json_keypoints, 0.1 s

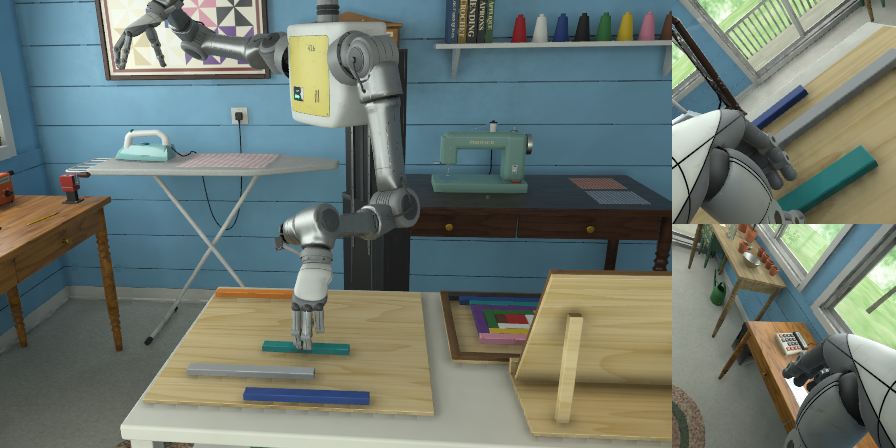R 496 -330 547, 0 0 -100, 100 0 0, 104, tips 9 -10 133, 25 112 135, 7 113 135, -11 113 131. L 466 549 39, 0 0 -100, -63 -78 1, 29, tips 15 -28 134, 25 -73 136, 7 -73 135, -11 -44 71. Base. Camera 948 1423 604, -51 -80 -31, -84 54 -2
{"right": {"points": [495.4, -330.0, 667.4, 433.7, -330.3, 547.4, 557.4, -330.4, 547.5], "thumb": [8.8, -10.0, 133.1], "index": [24.9, 112.2, 134.9], "middle": [6.5, 112.7, 135.3], "ring": [-11.4, 113.1, 131.3]}, "left": {"points": [466.5, 549.9, 159.0, 450.8, 530.4, 39.1, 481.5, 568.4, 38.8], "thumb": [14.9, -28.2, 134.2], "index": [25.2, -73.0, 135.6], "middle": [6.7, -73.3, 135.0], "ring": [-10.7, -43.8, 71.5]}, "base": [0.0, 0.0, 0.000]}

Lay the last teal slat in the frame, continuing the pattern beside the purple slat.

{"right": {"points": [495.4, -330.1, 667.5, 433.6, -330.4, 547.4, 557.3, -330.5, 547.5]}, "left": {"points": [466.3, 549.6, 147.4, 450.7, 530.0, 27.6, 481.4, 568.1, 27.3], "thumb": [14.4, -28.2, 134.2], "middle": [6.7, -73.3, 134.9], "ring": [-10.7, -43.9, 71.6]}, "base": [-0.1, 0.2, 0.000]}
